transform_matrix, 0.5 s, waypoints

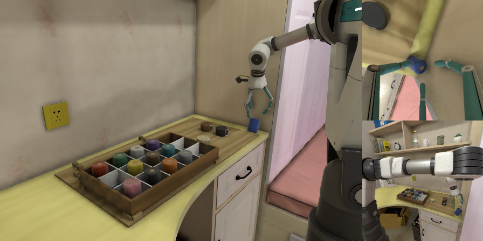R 192 -751 107, -2 -34 -94, -54 -79 30, 72, tips 0 -42 199, 37 21 199, -37 21 199. Base. Camera 199 515 494, 26 -91 -34, -96 -28 0
matrix: 0.843 -0.537 -0.021 0.192 -0.511 -0.789 -0.342 -0.751 0.167 0.300 -0.939 0.107; gripper: 0.072; thumb: 0.000 -0.042 0.199; index: 0.037 0.021 0.199; middle: -0.037 0.021 0.199
base: 0.000 0.000 0.000

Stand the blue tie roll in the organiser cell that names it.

matrix: 0.844 -0.537 -0.021 0.193 -0.511 -0.789 -0.342 -0.751 0.167 0.299 -0.939 0.047; gripper: 0.073; thumb: 0.000 -0.043 0.199; index: 0.037 0.021 0.200
